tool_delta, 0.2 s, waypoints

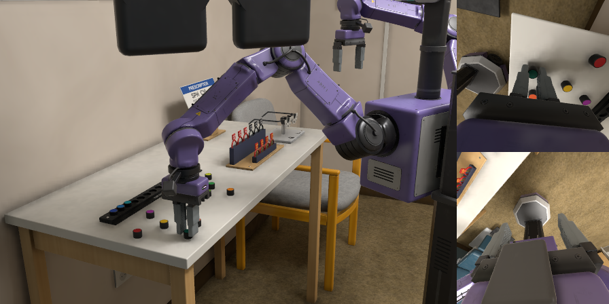R 404 215 1644, 0 100 0, 83 0 56, 94. L -103 486 984, 0 100 0, -90 0 44, 20. Base. Camera 1309, -1 30 95, 100 2 0

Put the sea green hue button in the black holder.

R500500500 L488525457500500500481 B500500500
